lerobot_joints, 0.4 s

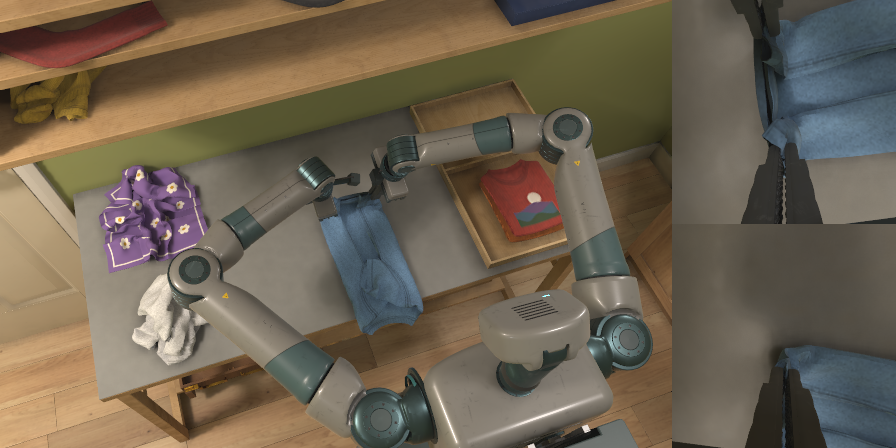R joints 105 15 -106 95 -90 67 -10, 657 28 876, 25 13 -96, -97 0 -26, 4. L joints 101 40 -99 105 87 -71 -25, 658 162 877, 25 -15 -96, -97 0 -25, 4. Torso joints 577. Base. Camera -106 368 2191, 47 -14 -87, -30 -95 -1
{"right_j1.pos": 105.1, "right_j2.pos": 15.0, "right_j3.pos": -105.7, "right_j4.pos": 95.4, "right_j5.pos": -90.3, "right_j6.pos": 67.1, "right_j7.pos": -9.7, "right_grip.pos": 3, "left_j1.pos": 100.6, "left_j2.pos": 40.0, "left_j3.pos": -99.4, "left_j4.pos": 105.5, "left_j5.pos": 87.1, "left_j6.pos": -71.1, "left_j7.pos": -24.8, "left_grip.pos": 3, "t1.pos": 576.5, "forward.pos": 0.0, "left.pos": 0.0, "turn_left.pos": 0.0}

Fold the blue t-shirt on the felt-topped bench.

{"right_j1.pos": 105.7, "right_j2.pos": 15.1, "right_j3.pos": -105.4, "right_j4.pos": 95.3, "right_j5.pos": -89.6, "right_j6.pos": 67.5, "right_j7.pos": -10.0, "right_grip.pos": 0, "left_j1.pos": 101.2, "left_j2.pos": 39.9, "left_j3.pos": -99.2, "left_j4.pos": 105.4, "left_j5.pos": 87.6, "left_j6.pos": -71.7, "left_j7.pos": -24.8, "left_grip.pos": 0, "t1.pos": 622.7, "forward.pos": 0.0, "left.pos": -0.2, "turn_left.pos": 0.0}
